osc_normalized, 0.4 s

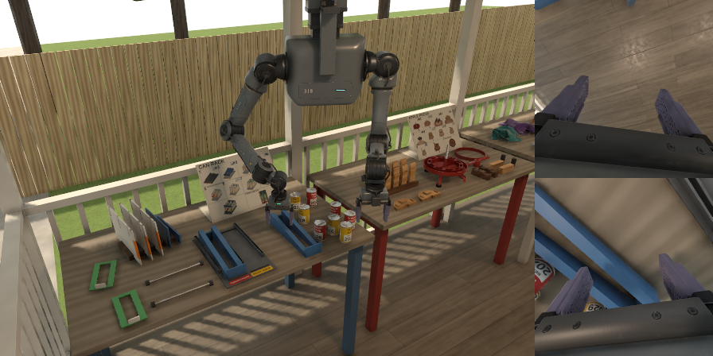R 215 -208 892, 0 -1 -100, -10 -99 1, 94. L 439 146 1041, 0 0 -100, 0 100 0, 94. Base. Camera 1739 -208 1872, -90 -3 -44, -1 100 -4

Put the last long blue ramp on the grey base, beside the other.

[-0.104, 0.247, -0.039, -0.004, -0.003, 0.669, -0.99, 0.000, 0.000, 0.000, 0.000, 0.000, 0.000, -1.00, 0.000, 0.000, 0.000]
